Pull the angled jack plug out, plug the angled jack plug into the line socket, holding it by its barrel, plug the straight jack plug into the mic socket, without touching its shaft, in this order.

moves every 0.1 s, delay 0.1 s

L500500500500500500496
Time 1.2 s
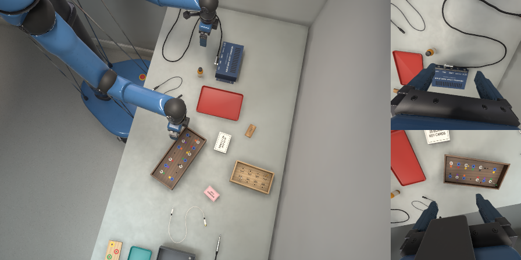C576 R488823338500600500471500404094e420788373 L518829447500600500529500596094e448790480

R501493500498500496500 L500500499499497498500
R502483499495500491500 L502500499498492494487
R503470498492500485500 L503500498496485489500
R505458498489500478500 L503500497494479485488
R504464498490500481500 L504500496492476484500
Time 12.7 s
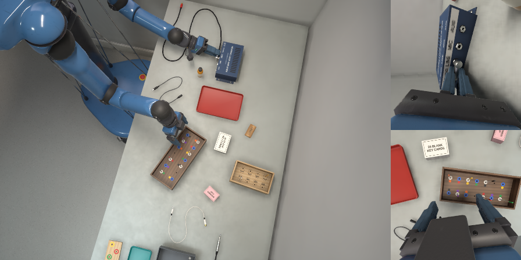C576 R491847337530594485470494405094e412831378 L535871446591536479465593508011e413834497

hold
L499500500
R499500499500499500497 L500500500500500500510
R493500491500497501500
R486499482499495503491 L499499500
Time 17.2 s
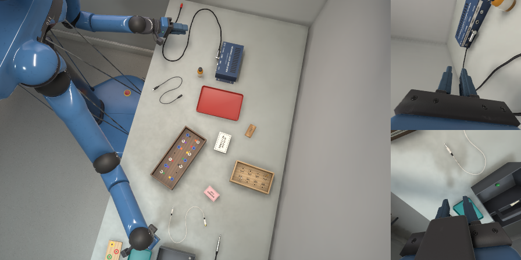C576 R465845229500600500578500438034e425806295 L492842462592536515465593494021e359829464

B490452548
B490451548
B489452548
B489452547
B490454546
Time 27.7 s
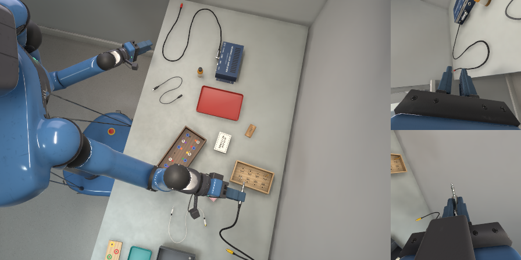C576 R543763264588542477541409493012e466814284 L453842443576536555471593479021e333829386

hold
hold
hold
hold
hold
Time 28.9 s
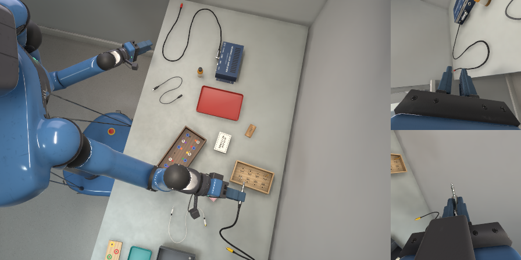C576 R543763264588542477541409493012e466814284 L453842443576536555471593479021e333829386

hold
hold
hold
hold
hold
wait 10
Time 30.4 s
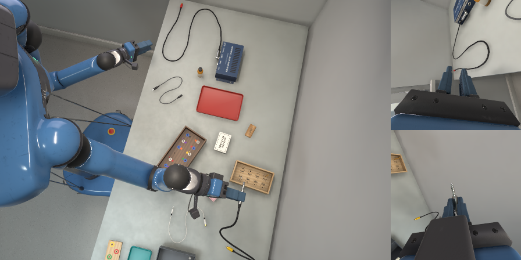C576 R543763264588542477541409493012e466814284 L453842443576536555471593479021e333829386

hold
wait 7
R500499501
R501499507502501500500
R502499514506501499500
R503498522509500498500
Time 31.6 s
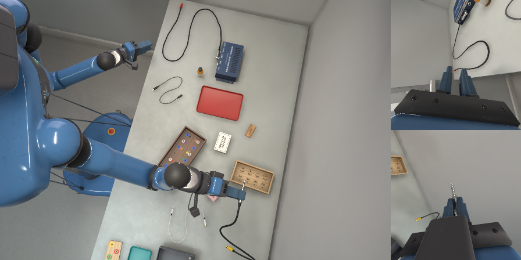C576 R543763267588542478541409488012e467814286 L453842442576536555471593479021e333829386

R503496529512500498500
R503495537516500497500
R503495545520500496500
R503494553524500497500
R501493559526499498500
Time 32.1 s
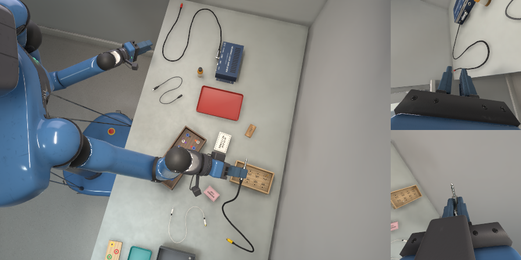C576 R545760289590542492535416458012e470812295 L453842442576536555471593479021e333829386

R498494562527499499500
R495494562528499500500
R492494561529499501500
R489494561529499503500
R486495561528499505500
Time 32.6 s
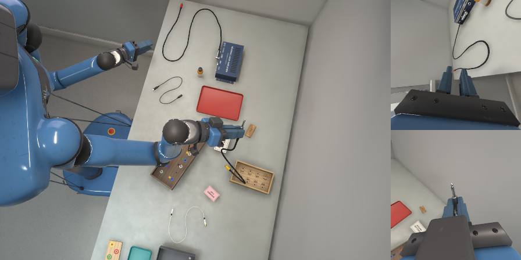C576 R542757323590541516537450421012e471811310 L453842443576536555471593479021e333829386

R483497560528499506500
R480498559527499507500
R477500557527499509500
R474503556527499511500
R471506554525499513500
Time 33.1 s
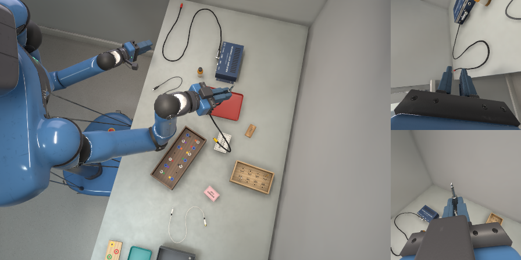C576 R530757356583540538541502409012e465811325 L453842443576536555471593479021e333829386

R469512552523499516500
R467518549522500518500
R466526543519501519500
R466533537515501520500
R469542528510502521500
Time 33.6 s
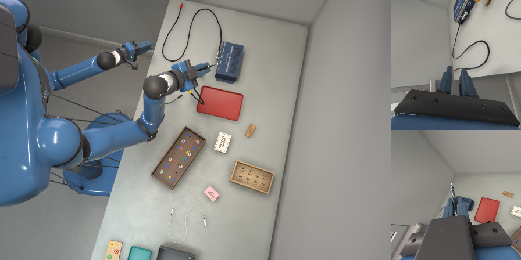C576 R512769381569549554531548418012e453816334 L453842443576536555471593479021e333829386

R473551519506503521500
R480557510501504519500
R487558502497504516500
R492554497495504514500
R497547494494503512500
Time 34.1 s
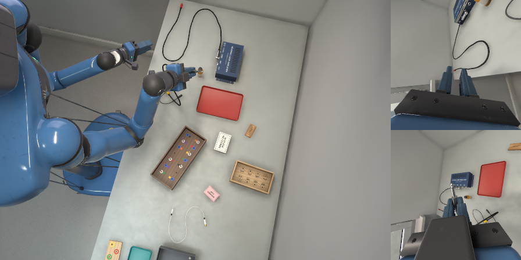C576 R502799386553569550506555417012e439825326 L453842443576536555471593479021e333829386

R500539493493502509500
R501531493494502507500
R500523494495502506500
R500516495496501505500
R500508497
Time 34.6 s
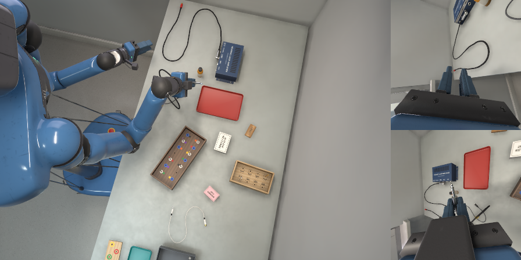C576 R503815383544580540496547412012e437827323 L453842443576536555471593479021e333829386

R500502499499500501500
hold
hold
hold
hold
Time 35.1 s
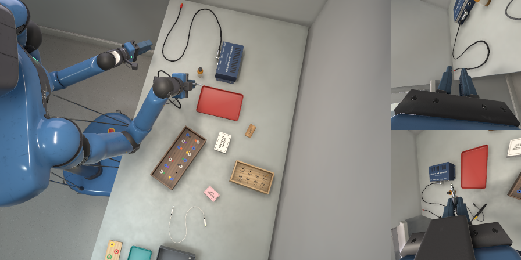C576 R503816383544581540496546411012e437827323 L453842443576536555471593479021e333829386

B504505500
B512515500
B521525500
B527533500
B532539500
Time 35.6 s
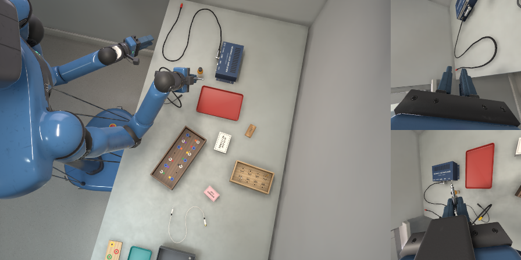C576 R505816394544580540496546411012e440827335 L456842454576536555471593479021e336829399

B533541500
B531538500
B527533500
B521525500
B513515500
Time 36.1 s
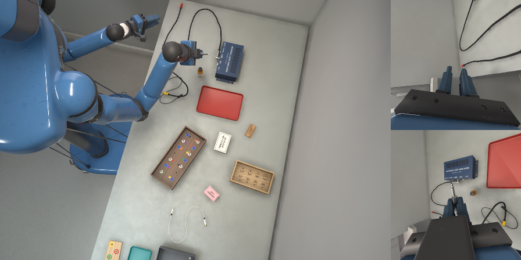C576 R511816420544581539496545411012e445827360 L462842480576536555471593479021e341829423

hold
hold
hold
hold
hold
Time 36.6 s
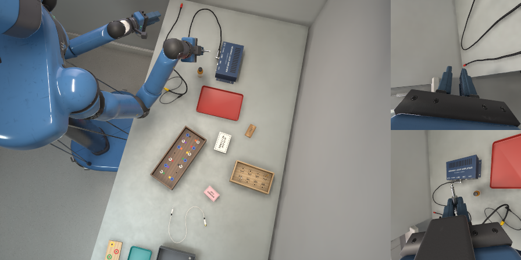C576 R511816420544581540496546411012e445827361 L462842480576536555471593479021e342829424

hold
hold
hold
hold
R500507502498500503500
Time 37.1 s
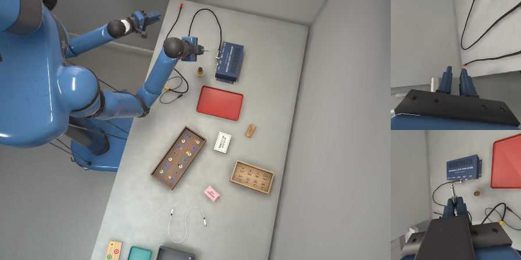C576 R511816421544581540496546411012e445827362 L462842481576536555471593479021e342829425

R500516506496500506500
R501524510495501508500
R502531512494501509500
R502538514492501511500
R502543515490502512500
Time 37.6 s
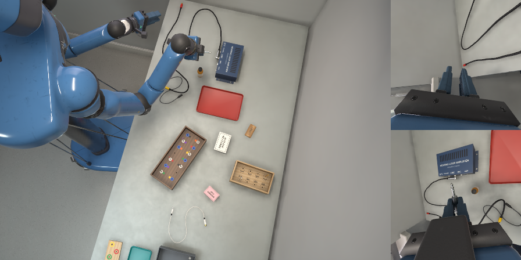C576 R512831427530591529488534407012e448825365 L462842481576536555471593479021e342829425

R503544514489502513500
R503543513489502514500
R503541512489502513500
R504540510489502512500
R505538508491502509500
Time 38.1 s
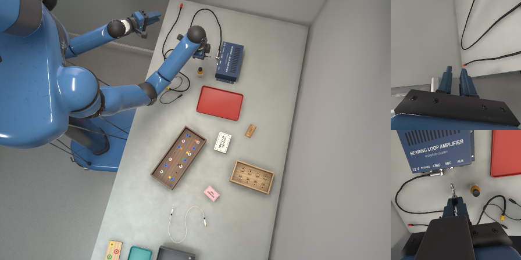C576 R514855434507599507479509403012e456818375 L462842481576536555471593479021e342829425

R505535506494501506500
R506529503496501504500
R507523501498501502500
R506517499
R504511497
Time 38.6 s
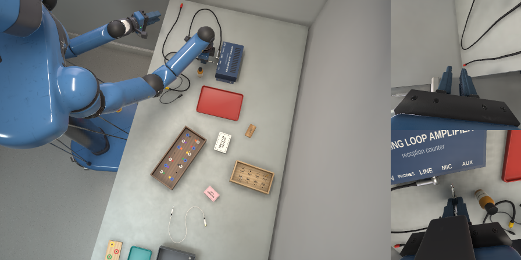C576 R517870435500600500477500403012e461813379 L462842481576536555471593479021e342829425

R502505498
hold
hold
hold
hold
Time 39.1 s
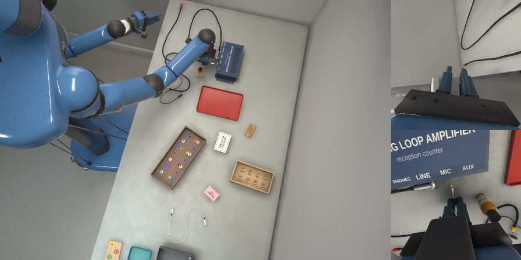C576 R518872435500600500477500403012e461813379 L462842481576536555471593479021e342829425

R504500500
R507500500
R507500499
R506500499
R506499499
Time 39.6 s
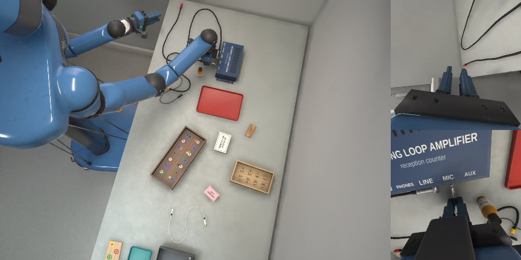C576 R521872435500600500477500403012e463811380 L462842481576536555471593479021e342829425

R506499498
R506500498
R506500499
R504500499
R502500500
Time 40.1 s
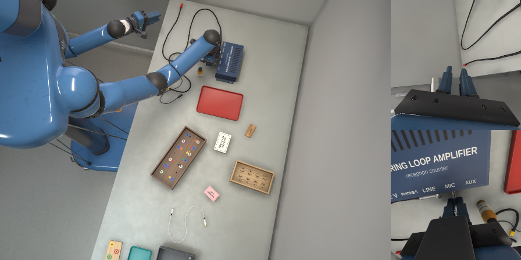C576 R524872434500600500477500403012e465810380 L462842481576536555471593479021e342829425

R501500500
hold
hold
R505500499
R509500498
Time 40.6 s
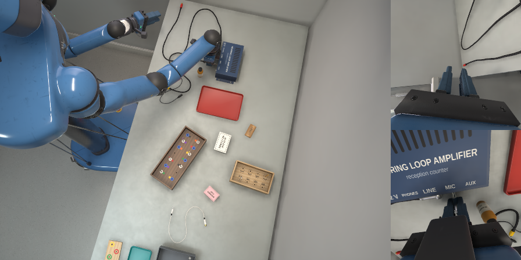C576 R524872434500600500477500403012e465809380 L462842481576536555471593479021e342829425

R511500497
R511500497
R512500497
R513500497
R514501497
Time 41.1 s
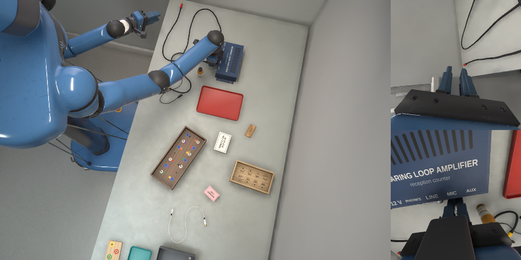C576 R527872433499600500477500403012e468807381 L461842481576536555471593479021e342829425

R513501497
R511501498500500498500
hold
R507500499
R503500500
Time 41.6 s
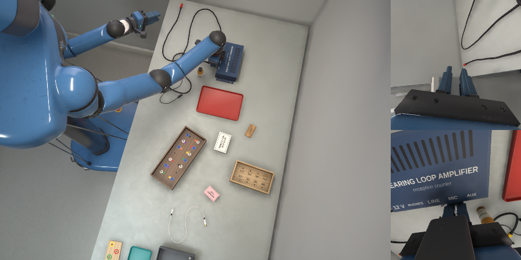C576 R529872433499600500477500403012e469806381 L461842481576536555471593479021e342829425

R500500500
R499500500
R499500500
R499500500
hold
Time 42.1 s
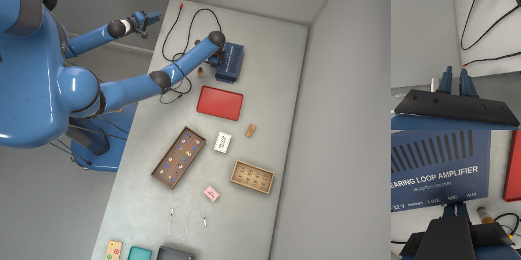C576 R529872433500600500477500403012e468807380 L462842481576536555471593479021e342829425

hold
R500500500
R501500500500500500512
hold
R501500500
hold
R500499500
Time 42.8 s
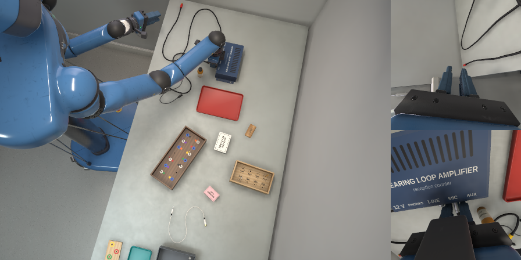C576 R529872433500600500477500403024e468807380 L462842481576536555471593479021e342829425

R499495500
R498490500
R498484500
R496479501500500500521
R491470502
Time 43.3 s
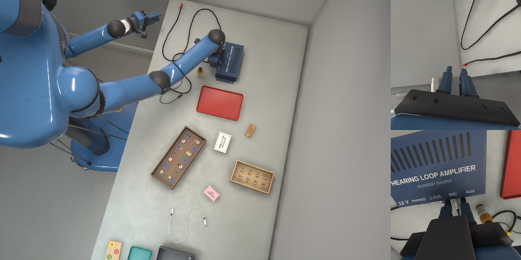C576 R528867433501600500477500403024e467808380 L462842481576536555471593479021e342829425

R487464503500500500533
R487468503
R489476502499500500537
R493484501
R496491501
